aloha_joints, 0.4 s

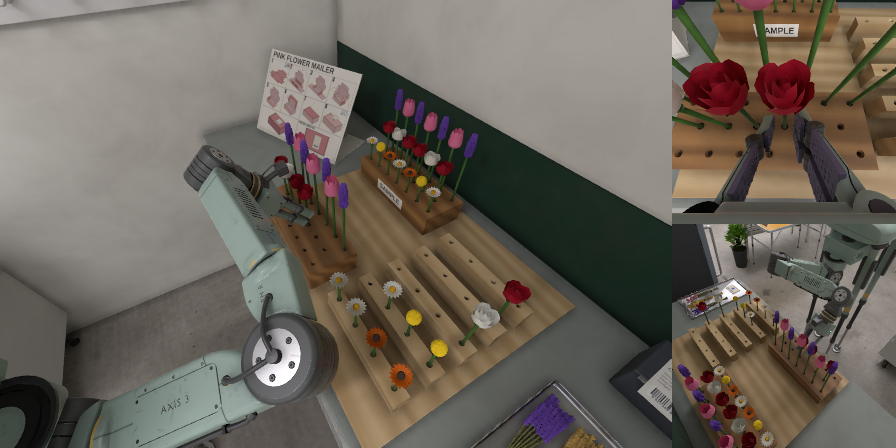R joints 20 108 -76 113 -108 98 91, 707 274 128, 65 1 -76, 1 -100 0, 24. Torso joints 590. Base. Camera 549 -226 645, 31 60 -74, 88 -47 -2
[0.358, 1.892, -1.321, 1.979, -1.882, 1.703, 1.591, 0.20, 0.590, 0.000, 0.000, 0.000]

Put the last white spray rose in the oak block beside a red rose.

[0.467, 1.932, -1.150, 2.062, -1.761, 1.791, 1.566, 0.20, 0.590, 0.000, 0.000, 0.000]
